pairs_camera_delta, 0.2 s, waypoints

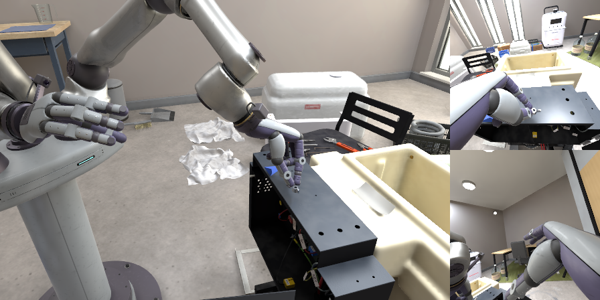R -171 -34 492, 93 28 23, 29 -18 -94, 106, tips 16 -12 136, 28 115 137, 5 116 138, -18 116 134. L 144 62 665, 23 97 12, -83 26 -50, 0, tips 17 -44 137, 23 -56 138, 5 -36 94, -11 -27 73. Camera 1216, -3 -87 -49

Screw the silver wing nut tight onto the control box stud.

R: position x=+0 y=+0 z=+0 | L: position x=-37 y=-1 z=+4 rotation rx=+6.4 ry=+6.2 rz=-0.1 thumb thumb_x=+1 thumb_y=-16 thumb_z=-5 index index_x=-1 index_y=+15 index_z=-7 middle middle_x=+0 middle_y=+2 middle_z=-4 ring ring_x=+0 ring_y=-1 ring_z=-2
